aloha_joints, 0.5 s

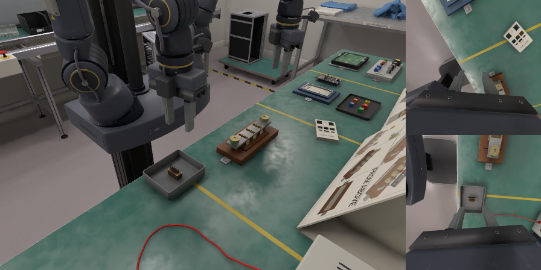R joints -56 18 -47 110 -8 61 94, 387 -167 157, 0 0 -100, 99 16 0, 43. L joints 5 9 7 109 -23 65 -109, 389 260 157, 0 -1 -100, 86 -51 0, 42. Torso joints 497. Base. Camera 741 -479 461, -55 60 -59, 74 68 0
[0.091, 0.149, 0.125, 1.896, -0.400, 1.141, -1.902, 0.38, -0.974, 0.313, -0.826, 1.917, -0.134, 1.070, 1.640, 0.39, 0.497, 0.000, 0.000, 0.000]

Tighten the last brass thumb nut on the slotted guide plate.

[0.095, 0.142, 0.121, 1.899, -0.408, 1.142, -1.909, 0.38, -0.974, 0.313, -0.826, 1.917, -0.135, 1.070, 1.641, 0.39, 0.497, 0.000, 0.000, 0.000]
